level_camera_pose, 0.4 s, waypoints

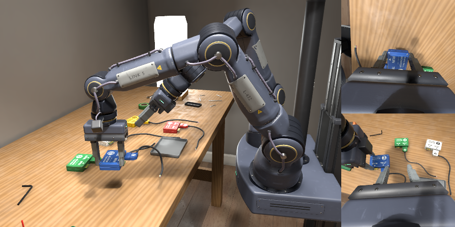R -103 330 861, -70 71 6, 9 0 100, 50. L -188 412 747, 0 100 0, -100 0 9, 59. Camera 514, -1 34 94, 100 3 0
R474582465430571506509500600050 L453603437500600500400500509059

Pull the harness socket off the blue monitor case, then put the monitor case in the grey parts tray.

R469586449430571506509500600050 L448593436500600500400500508049
